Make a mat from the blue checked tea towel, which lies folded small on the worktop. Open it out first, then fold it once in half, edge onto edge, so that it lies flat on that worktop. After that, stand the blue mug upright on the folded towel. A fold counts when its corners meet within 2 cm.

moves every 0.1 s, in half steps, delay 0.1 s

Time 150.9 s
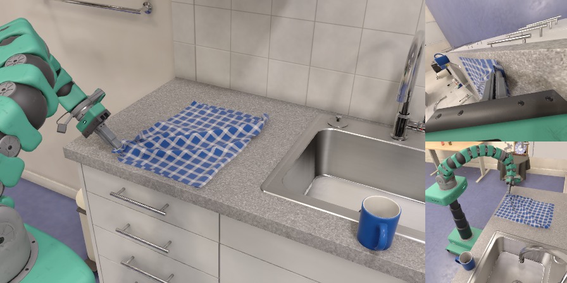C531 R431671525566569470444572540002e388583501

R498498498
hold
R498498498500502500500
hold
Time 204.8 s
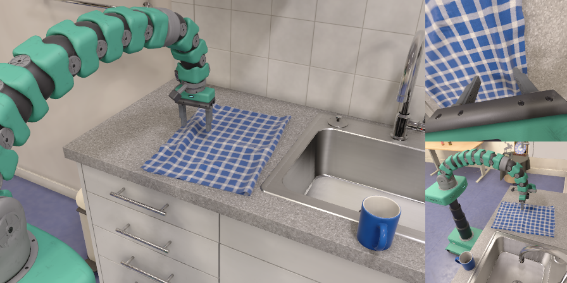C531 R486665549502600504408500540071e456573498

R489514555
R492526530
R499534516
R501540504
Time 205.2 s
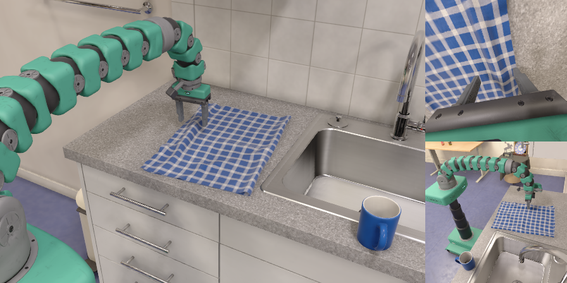C531 R483670560503600505408500540071e451586506

R502532498
R500520498
R500510498
hold
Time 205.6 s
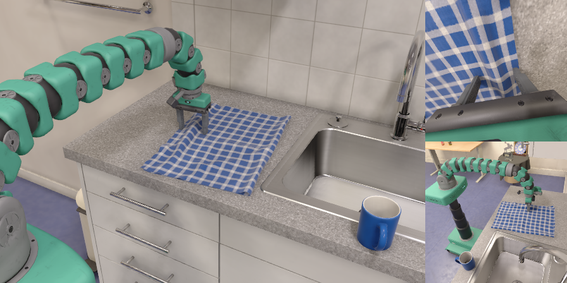C531 R483677560503600505408500540071e452592507

R500500498500500500497
hold
hold
hold
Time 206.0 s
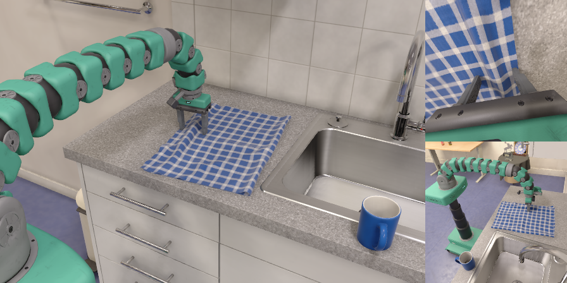C531 R483677560502600506408500540068e452592507

hold
R502500498500500500507
R505502495500500500512
R507502495
R505500495500500498513
R505500495
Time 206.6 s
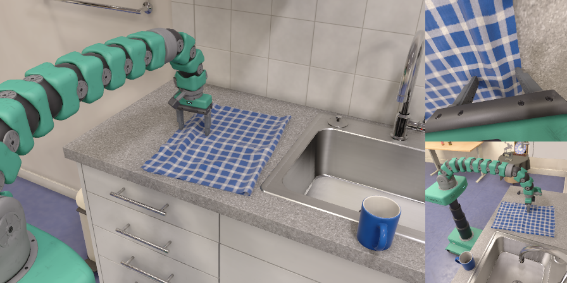C531 R484677560502600506408499540080e453592507

R505502495
hold
hold
hold
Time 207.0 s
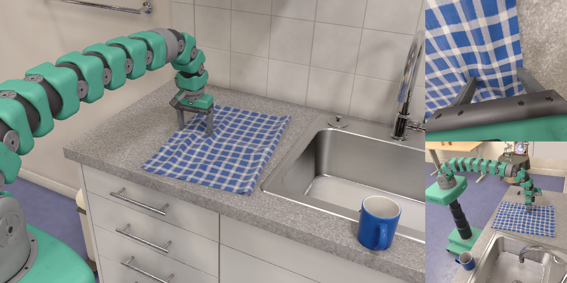C531 R485677560502600506408500540086e453592506

R502482500
R503462504500500500497
R505450517505500497500
R511452533513500493496
R514468548520500488500
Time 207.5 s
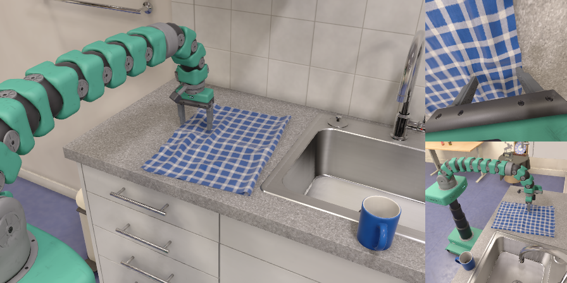C531 R486671561503600508408500540083e453589506

R516482558528500486495
R512492561530500486500
R514494560531500484495
R512496563531500484500
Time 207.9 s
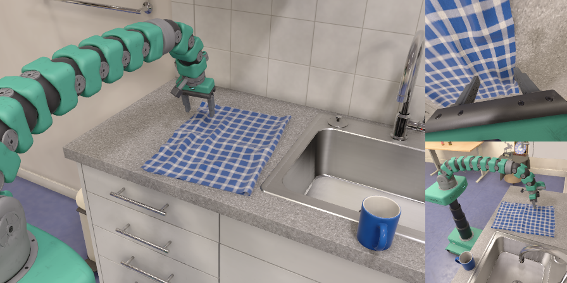C531 R489666573512596525408501540074e451587506

R514492562531500484496
R514494562532500486500
R512494561532500486496
R513494555530500486500
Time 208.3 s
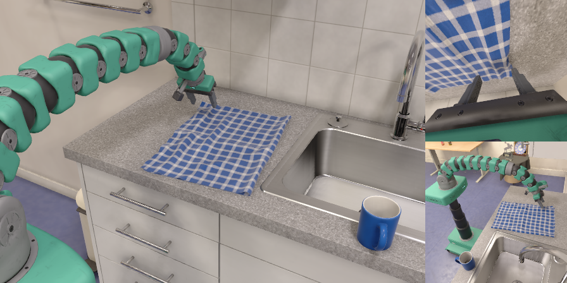C531 R492665588521586546408502540065e449589507

R509494547526500487500
R507494535520500490500
R505494524515500493500
R502494512
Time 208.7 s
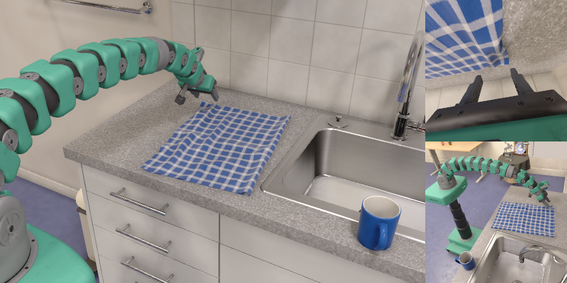C531 R494665598528575560408502540061e448595508

hold
R498496500
hold
R502498500
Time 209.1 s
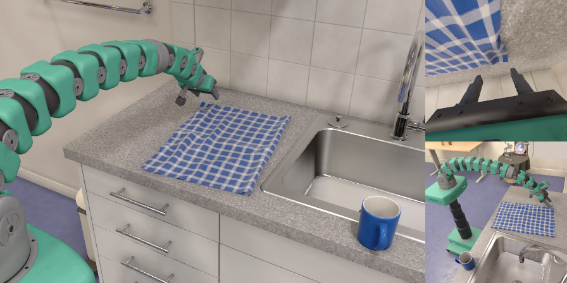C531 R494664600529572563409502540061e448596508

R509510502504500499500
R516522509506498499500
R516530511506498499500
R515530511506498501500
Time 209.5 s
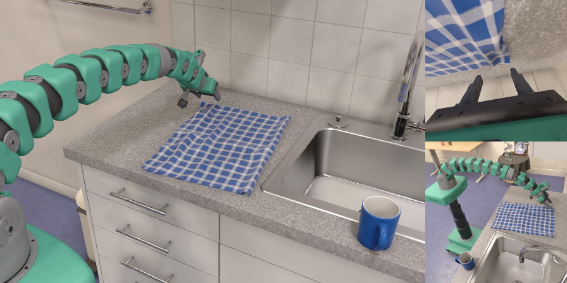C531 R496667601529571564408502540061e450600509

R510528510
R509520513
R500522510
R502514508e504532499
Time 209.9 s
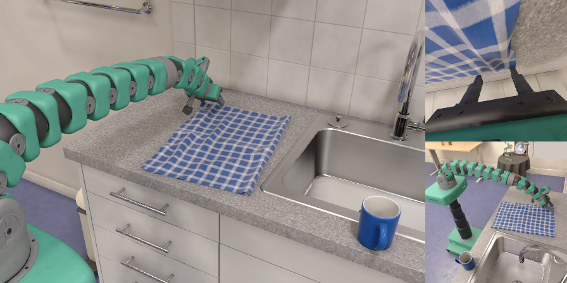C531 R499673604529570566408500539061e452611509

R498506502
R500500500502500500497
hold
hold
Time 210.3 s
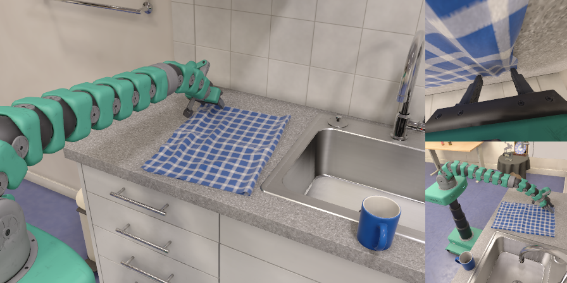C531 R499675605529569567408500539061e453615509

hold
hold
hold
R502500498498500500506
R504502497498500500511
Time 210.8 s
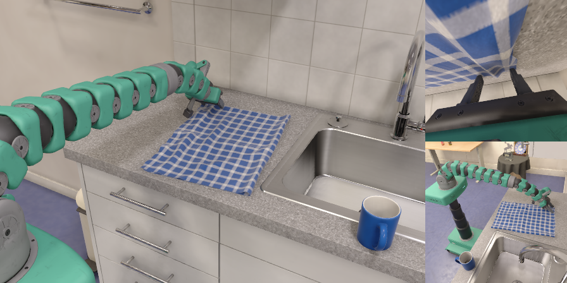C531 R499675605529569567408500539058e453615509

R505502495
R503502495
hold
hold
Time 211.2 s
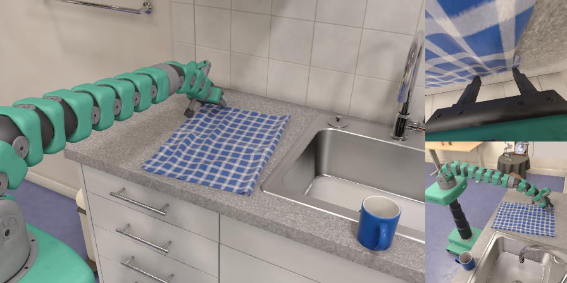C531 R500675605529569567408500539069e454616509

R499484494
R496464489
R489448478496500499500
R482444469492502500500
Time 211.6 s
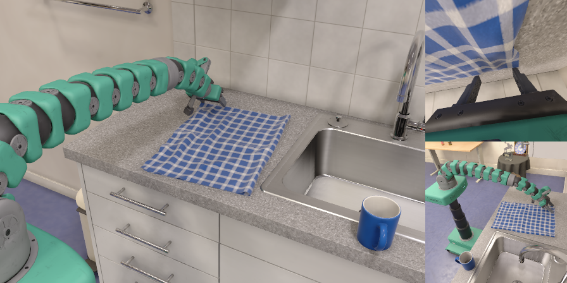C531 R499671603529569567408500539069e453610509

R480456469490502502500
R485470476492502502500
R492480489
hold
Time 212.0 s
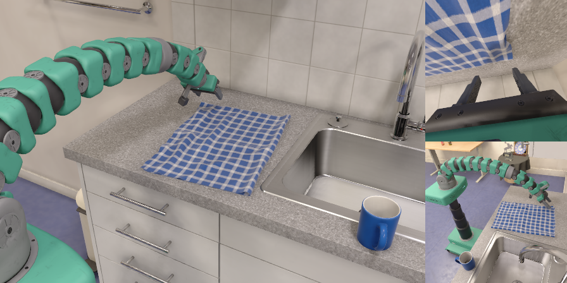C531 R496663598529572563408502540069e451593507

R502498498498500500500
R500498498
R497498495500500500482
R486502482
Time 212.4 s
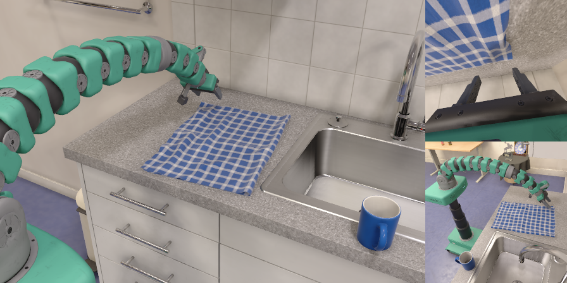C531 R496663598529573562408502540069e450593507

R473506467502500502460
R459508449506500501467e484456473
R451514440506500499472e474464462
R449520447504498499500e479480467
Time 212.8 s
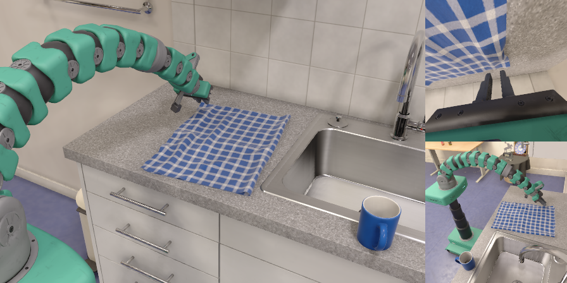C531 R489666589529571564408501540004e448586503

R462524461504498501500e491496475
R480528482e496512493
R495534493
R506528511
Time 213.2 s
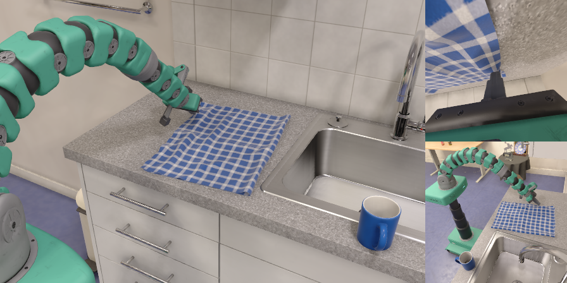C531 R482672582528570566408499539000e446584498

R513512526
R515502536
R516498540
R514494540
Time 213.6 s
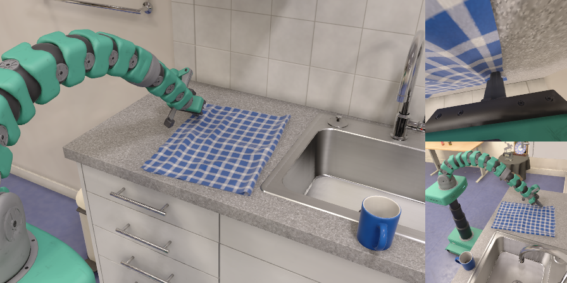C531 R485675589528570566408499539000e445591502

R516498538
R516494540
R515496534
R511498522
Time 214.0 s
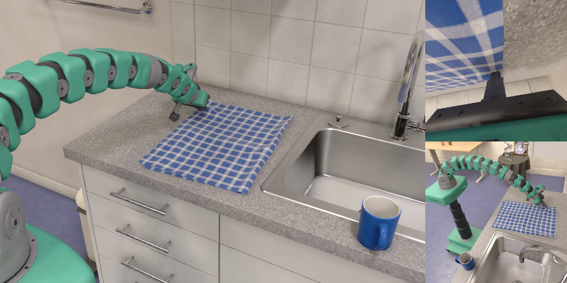C531 R489675597528570566408500539000e443601507

R504498511
R500496502
hold
hold
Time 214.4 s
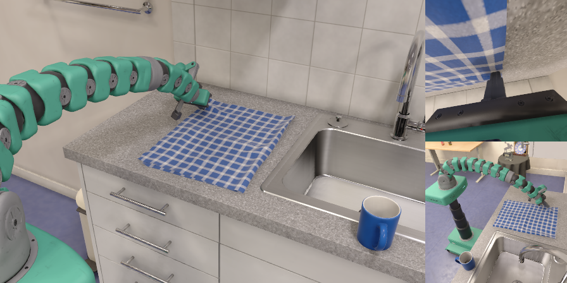C531 R490675600528570566408500539000e442606508

R496476493
R493456485
R485444466
R480450451
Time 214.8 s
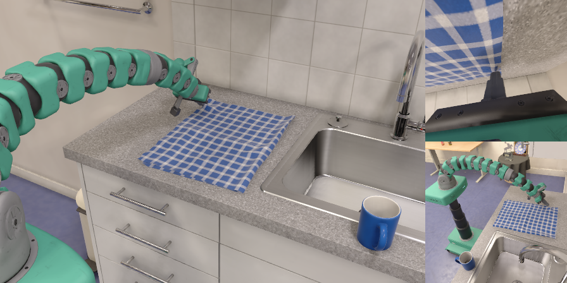C531 R489669597528569566408500539000e442600507

R477452437e491428455
R474460430e488440441
R474472430e489456437
R480484449e495474456
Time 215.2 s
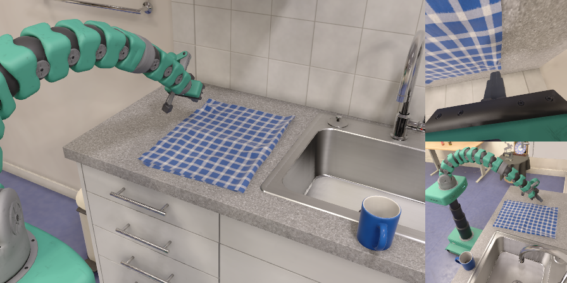C531 R484660584528569567408499539000e442583497

R488492470e493492473
R494492479e490498480
R491492475e491498477
R493494475e493498477
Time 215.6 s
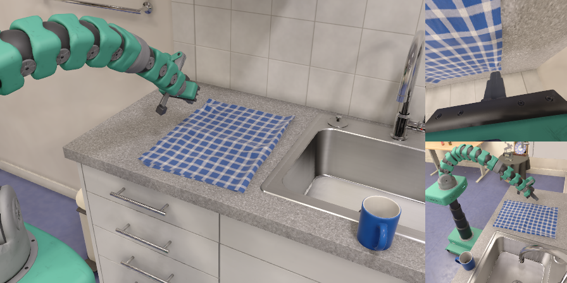C531 R481659577528569567408499539000e441579489

R493494477e495498474
R493494477e506494476
R493494475e515488475
R484494469493502504510e518474476
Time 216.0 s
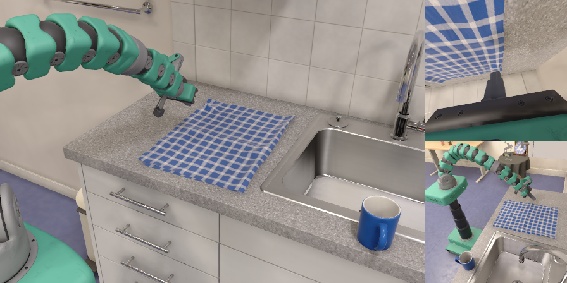C531 R479658572528569566408500539000e441578483

R474496450480502510508e524456479
R473496436472502514513e529446480
R471502428469502516500e530442488
R468506429467502517513e522444500
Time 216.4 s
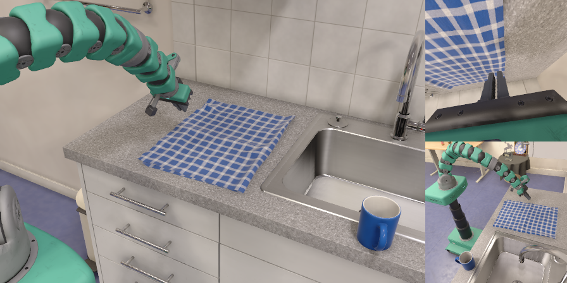C531 R474658561524580555409499541013e445571478

R468510423465502517500e512458500
R468512423465502517507
R467510425467502517500
R467510425467502517506
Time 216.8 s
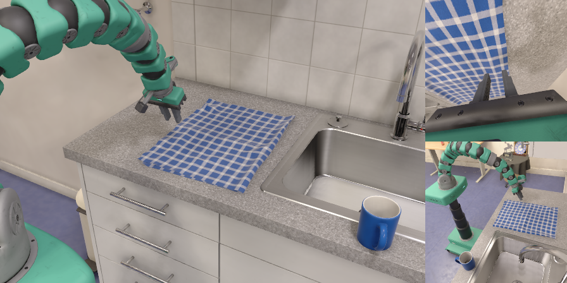C531 R468660546515593534410499543026e448562477

R467508425465504517500
R468506429467504517506
R469506437471502516500
R475504448476502513500
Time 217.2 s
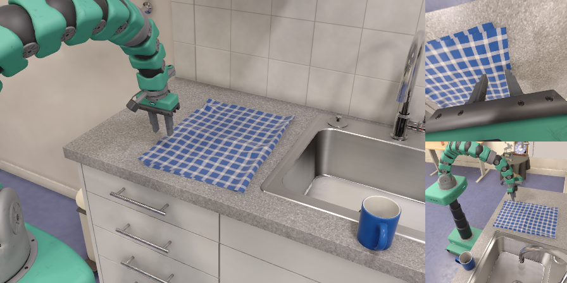C531 R462662531505599512411499545038e448559476

R480502459480502510500
R487500476487500507500
R491500487
R497498496498498500503
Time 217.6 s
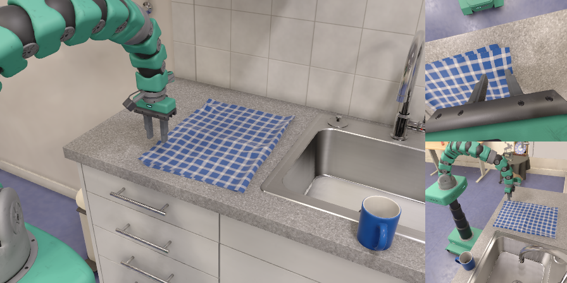C531 R459663524500600501411499546038e447559477

hold
hold
hold
hold
R497520505
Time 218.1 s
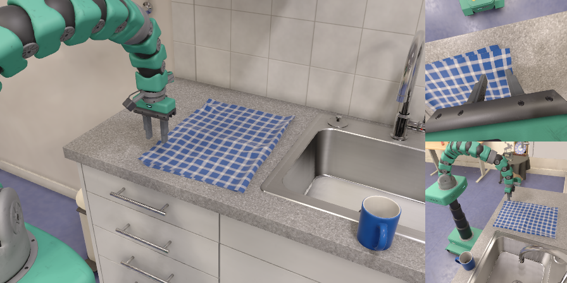C531 R459663524500600500411500546041e447559477

R494540511500500498497
R494552513499502496500
R496548511501502496500
R497538505
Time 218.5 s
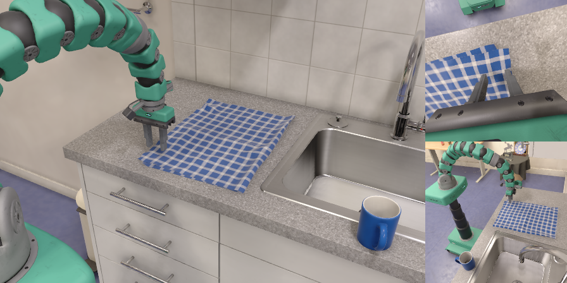C531 R458672526501600499411501546038e445565482

R500528502
R502512500
hold
R500500500
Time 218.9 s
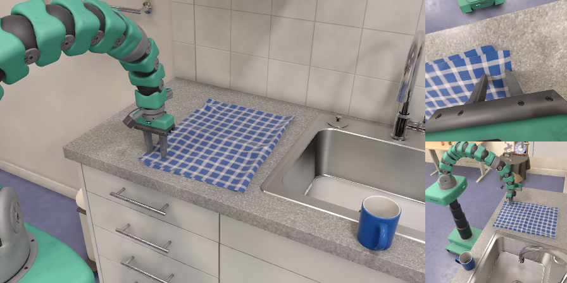C531 R458677527502600500411501546038e444569484

hold
R500500500500500500490
R502500498500500500490
R505500497500500500490
R507500496500500500490
